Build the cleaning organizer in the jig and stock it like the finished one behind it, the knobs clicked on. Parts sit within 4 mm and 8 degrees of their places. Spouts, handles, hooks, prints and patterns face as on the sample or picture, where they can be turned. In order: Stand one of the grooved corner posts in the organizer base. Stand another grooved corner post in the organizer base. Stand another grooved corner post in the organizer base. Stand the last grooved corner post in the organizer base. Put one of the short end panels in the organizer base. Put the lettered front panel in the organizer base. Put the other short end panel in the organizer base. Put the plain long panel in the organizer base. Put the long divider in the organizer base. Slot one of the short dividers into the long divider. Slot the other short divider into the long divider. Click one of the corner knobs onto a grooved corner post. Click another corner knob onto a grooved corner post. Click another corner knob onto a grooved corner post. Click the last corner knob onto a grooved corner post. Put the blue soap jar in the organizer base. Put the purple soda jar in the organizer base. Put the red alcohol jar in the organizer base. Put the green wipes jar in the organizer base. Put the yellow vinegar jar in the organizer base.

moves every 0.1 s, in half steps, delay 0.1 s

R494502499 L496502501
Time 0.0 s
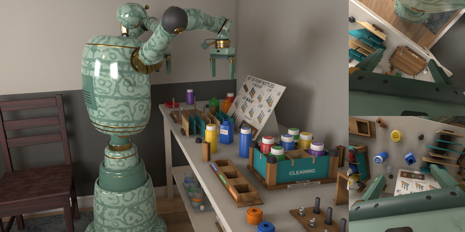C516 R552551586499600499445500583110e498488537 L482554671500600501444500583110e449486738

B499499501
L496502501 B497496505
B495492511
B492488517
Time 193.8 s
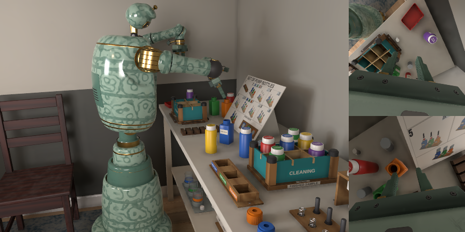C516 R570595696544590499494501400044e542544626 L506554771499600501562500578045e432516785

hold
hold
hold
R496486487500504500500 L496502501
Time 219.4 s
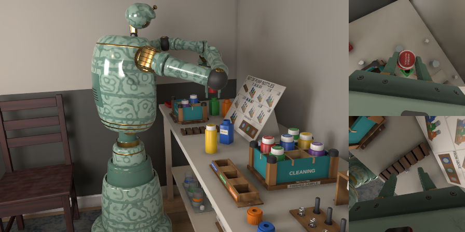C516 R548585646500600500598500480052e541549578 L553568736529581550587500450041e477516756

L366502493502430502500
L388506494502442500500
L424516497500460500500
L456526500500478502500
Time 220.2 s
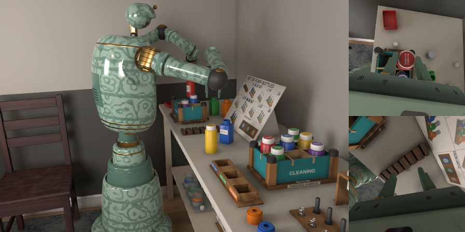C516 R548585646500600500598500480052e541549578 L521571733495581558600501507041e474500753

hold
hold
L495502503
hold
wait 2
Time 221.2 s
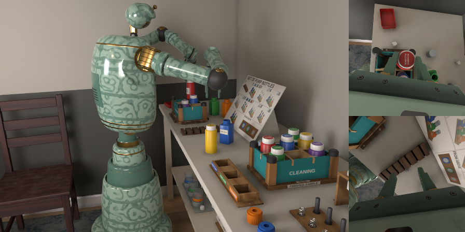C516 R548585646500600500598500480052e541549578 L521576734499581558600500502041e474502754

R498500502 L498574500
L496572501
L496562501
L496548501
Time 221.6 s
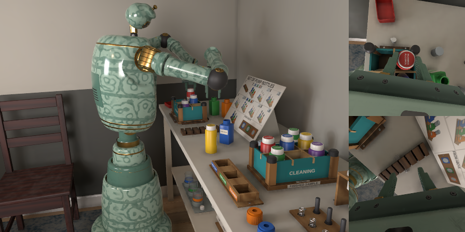C516 R548585646500600500598500480052e541549578 L521592734499581559600500502041e478513754

L496532501
L496520501
L496512501
hold
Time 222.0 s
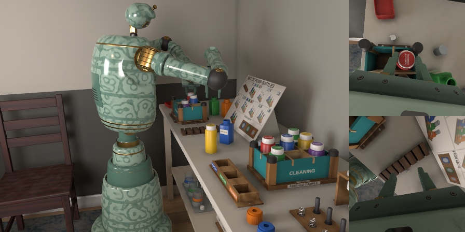C516 R548585645500600500598500480052e541549578 L521597734499581559600500502041e479518753

hold
hold
L493512503498500498511
hold
hold
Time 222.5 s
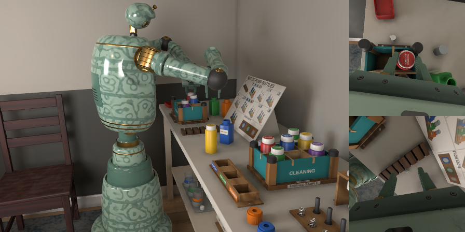C516 R548585646500600500598500480052e541549578 L521597734499581559600500502041e480518753

hold
L496496499
L496480501
L496462501
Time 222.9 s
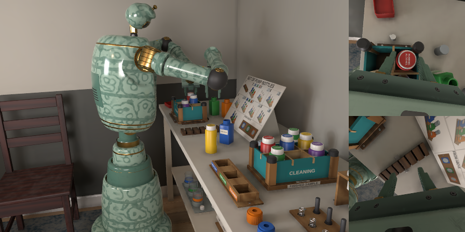C516 R548585646500600500598500480052e541549578 L521598734499581559600500502052e479519754

L496456501e509480481
L496460501e509486483
L495478503
hold
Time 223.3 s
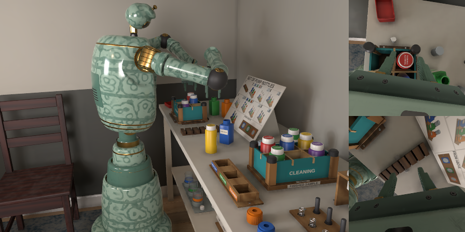C516 R548585646500600500598500480052e541549578 L521590734499581559600499502052e478513754

hold
hold
B500498498
B499492492
L498500500 B498483484
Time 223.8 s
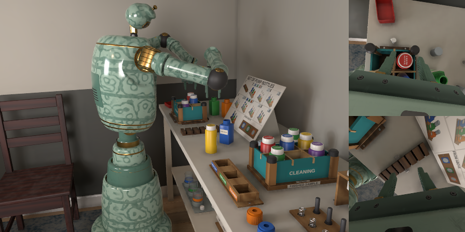C516 R548585646500600500598500480052e541549577 L521589734499581559600500502052e478512754

B497474476
B496466469
B495459463
B495454456
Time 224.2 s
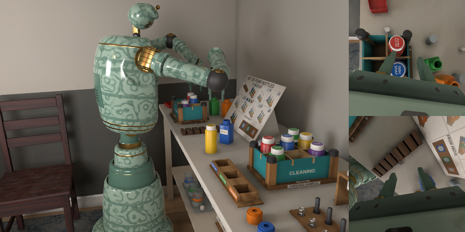C516 R552586630500600499597500474052e539549558 L531590720503582558600500495052e489511739

L494496487502502500500 B495450451
B495448449
L497502504500500500500 B496448450
B496450452
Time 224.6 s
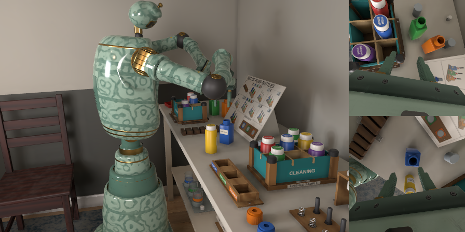C516 R553585596500600500593500463052e531549523 L543589688510581558598500483052e507511709

B495454456
B495458460
B496465466
B498472473
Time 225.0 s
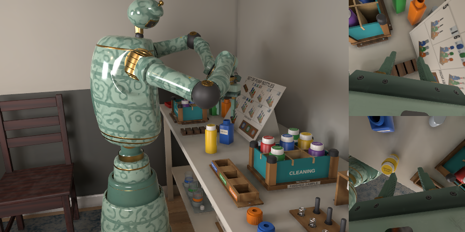C516 R552585556500600500586500449052e520549491 L555589649519581556595500468052e521511679

B499481482
L496502501 B499490491
B501493494
B504487488
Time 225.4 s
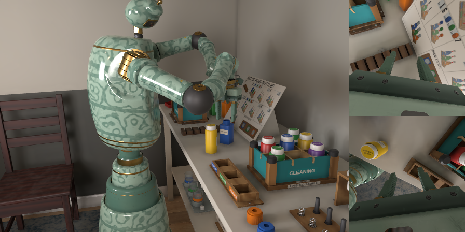C516 R550585541500600501583500444052e514549478 L559589633522581555593500463052e526511665

B508475476
B511462463
B514451453
B515444446
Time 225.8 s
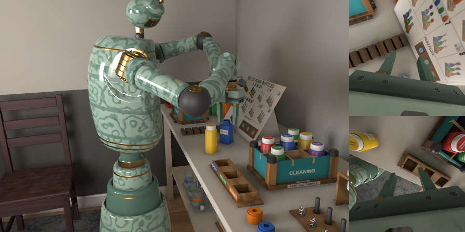C516 R549585525500600500579500439052e511549463 L564589616526581553590500457052e535511650

B515440441
B514439438
B513440440
B514445446
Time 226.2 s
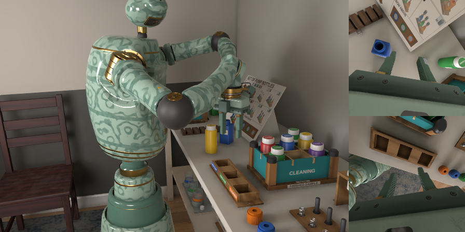C516 R545584486500600499568499427052e496549428 L575588573534581547582499443052e551511607

B514452455
B513463466
B509476478
B504490490
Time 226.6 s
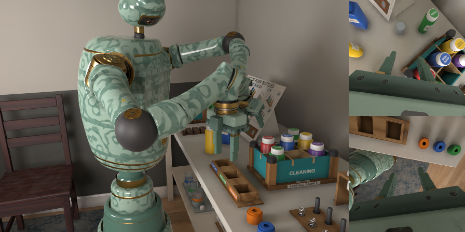C516 R536585448500600500557500418052e477550401 L577589530540581543573500432052e558512568

hold
hold
hold
hold
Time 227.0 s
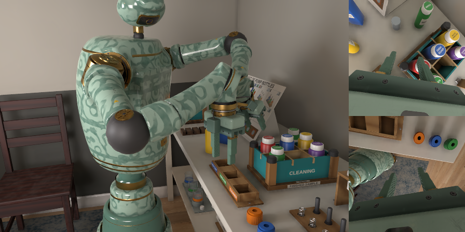C516 R534585445500600500556500417052e475550398 L577589526541581542572500430052e559512563

L497500495
hold
hold
hold
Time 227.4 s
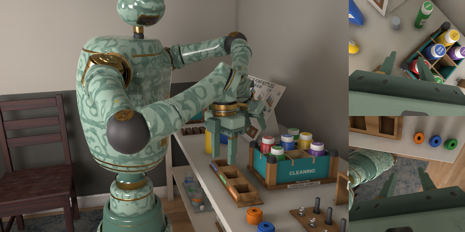C516 R534585444500600500556500417052e475550398 L577589526541581542572500430052e559512563

R496504497
hold
R496502497500500500500 L501500504500498500512
R496502497 L512502512495490503500
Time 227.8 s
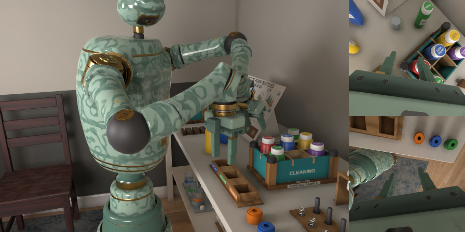C516 R534585445500600500556500417052e475550398 L577589526541581542572500430052e559512563

L527506522491478509500
L547510535484466512500
L566512548478456515500
L578512558472448514500
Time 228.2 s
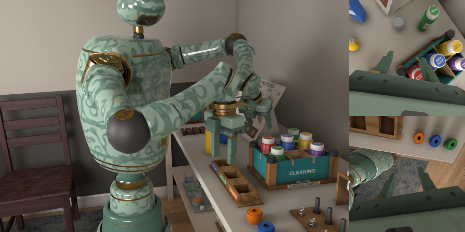C516 R534585445500600499556499417052e475550398 L583590531530586542581500442064e561514571

L586512563468442513500
L590512562466442511500
L590512560467442507500
L589510557467442501500
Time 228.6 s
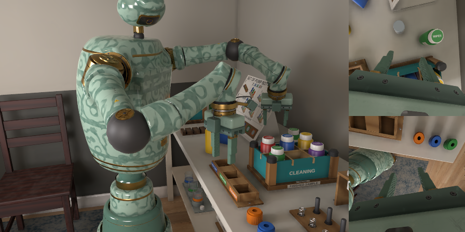C516 R534585445500600499556499417052e475550398 L602593544506596529598500479064e563520587

L583508553468446497500
L570510545472456496500
L550514532480466495500
L526520516488480496500
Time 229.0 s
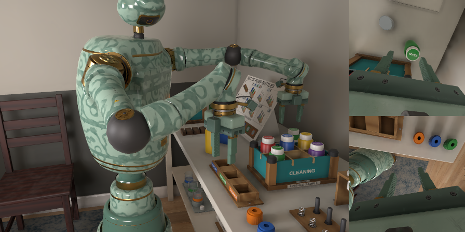C516 R534585445500600499556499417052e475550398 L620595557498600507598500518064e562526595

L509520505494492497500
L498514498
hold
hold
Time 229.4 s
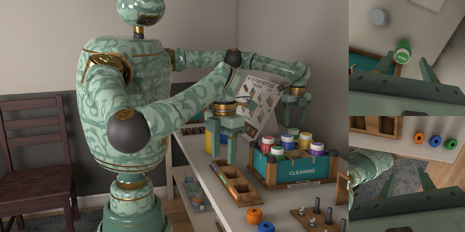C516 R534585445500600499556499417052e475550398 L624599559499600501596500528064e562530595

hold
L494498499
hold
L492496497
L493496493
hold
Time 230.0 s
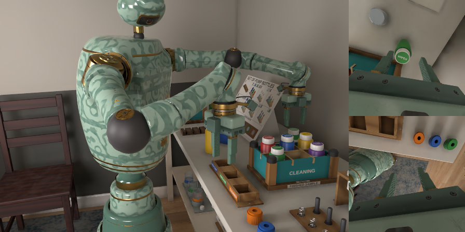C516 R534585445500600499556499417052e475550398 L624599559499600501596500527064e562529595

hold
hold
L488512488
L483528479
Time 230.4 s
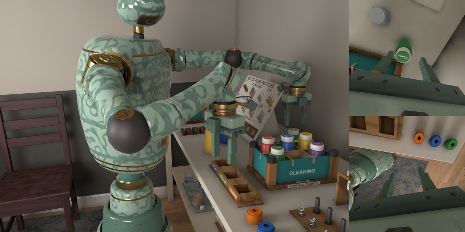C516 R534585445500600499556499417052e475550398 L624599558499600501596500527064e562529595

L484540482
L491540493
L494524499
hold
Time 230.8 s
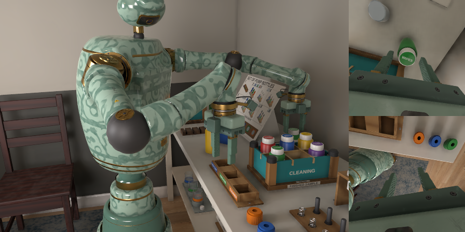C516 R534585445500600499556500417052e475550398 L623605555499600502596500527064e562533593

hold
hold
L494498499500500500473
hold
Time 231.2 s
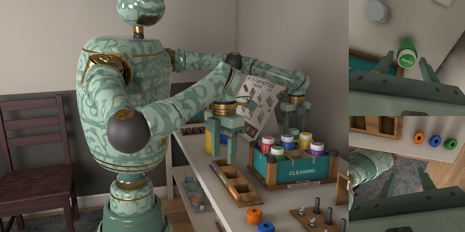C516 R534585445500600499556499417052e475550398 L623607556499600501596500527064e562534593

hold
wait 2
L492500497500500498494
hold
L494500499500500500500
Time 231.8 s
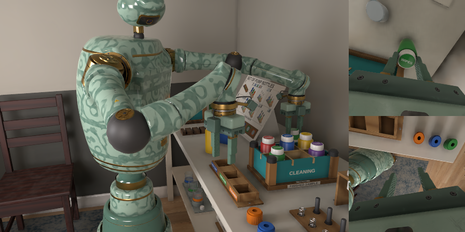C516 R534585445500600499556499417052e475550398 L623607556499600502596500527041e562534593

hold
hold
L492482497
L486460496
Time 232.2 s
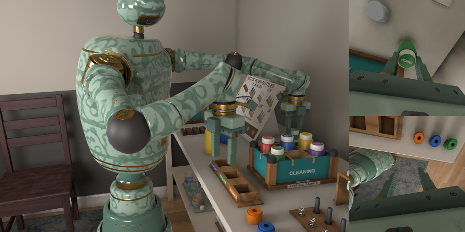C516 R534585445500600499556500417052e475550398 L623607556499600501596500527041e562534593

L465440491e496468526
L435430487
L416422482
L408422479
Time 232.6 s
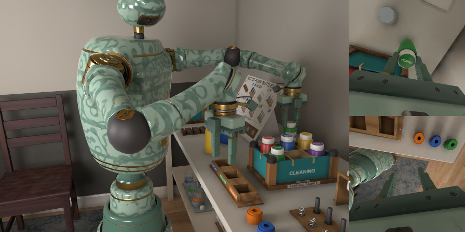C516 R534585445500600500556500417052e475550398 L618599555500600502596499527041e561526599

L404424478
L404426478
L412432479
L426442483
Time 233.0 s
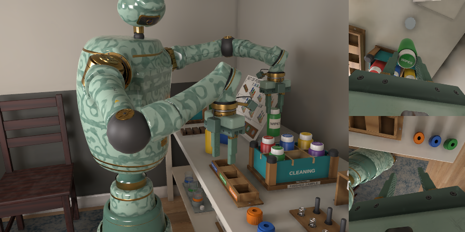C516 R534585445500600499556500417052e475550398 L597581550500600501596499527041e558515608

L445458486
L463472489
L479486493
hold
